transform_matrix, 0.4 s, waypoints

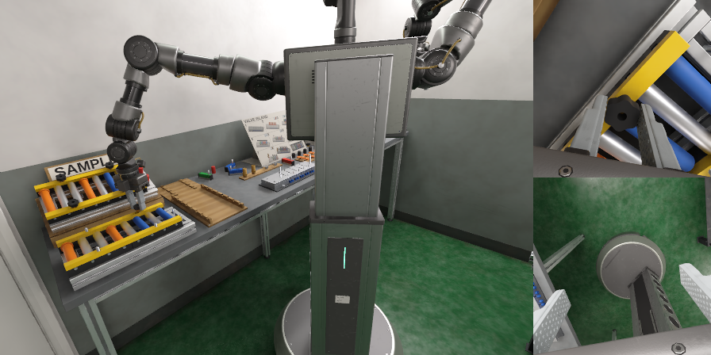R 317 -284 423, 0 0 -100, -62 -78 0, 110. L -108 718 102, 0 0 -100, -17 -98 0, 31. Base. Camera -872 95 525, 91 17 -38, 16 -99 -7
right matrix: 0.785 -0.620 0.001 0.317 -0.620 -0.785 0.001 -0.284 0.000 -0.001 -1.000 0.423; gripper: 0.110
left matrix: 0.985 -0.174 -0.003 -0.108 -0.174 -0.985 0.000 0.718 -0.003 0.000 -1.000 0.102; gripper: 0.031
base: 0.000 0.000 0.000

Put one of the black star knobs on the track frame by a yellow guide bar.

right matrix: 0.785 -0.620 0.000 0.316 -0.620 -0.785 0.001 -0.284 0.000 -0.001 -1.000 0.423
left matrix: 0.998 0.069 -0.003 -0.107 0.069 -0.998 -0.001 0.718 -0.003 0.001 -1.000 0.100; gripper: 0.046
